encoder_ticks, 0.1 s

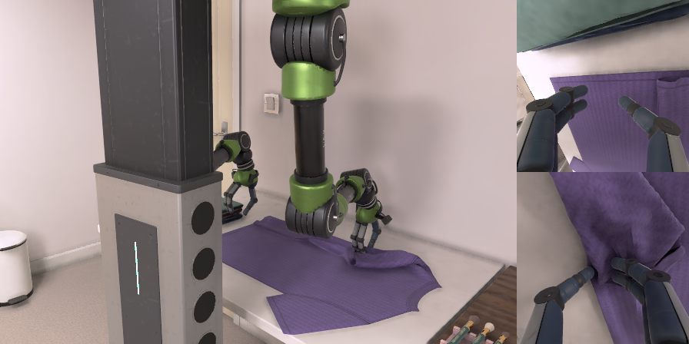R joints -7 3 91 -18 -58 -151, 552 -188 28, 0 0 -100, -96 29 0, 24, tips 0 -21 146, 12 20 147, -12 20 147. L joints 7 2 104 14 -90 154, 456 248 86, -33 5 -94, 86 -39 -32, 44, tips 0 31 146, 12 -29 147, -12 -30 147. Torso joints 671. Base. Camera -679 -652 590, 79 57 -25, 59 -81 1
1963,2087,3088,1845,1385,325,24,0,-21,146,12,20,147,-12,20,147,2123,2070,3236,2212,1024,3795,44,0,31,146,12,-29,147,-12,-30,147,671,0,0,2048

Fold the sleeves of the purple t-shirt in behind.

1964,2085,3096,1846,1380,322,30,0,-24,146,12,23,147,-12,23,147,2122,2070,3236,2212,1024,3795,44,0,31,146,12,-29,147,-12,-29,147,671,0,0,2048
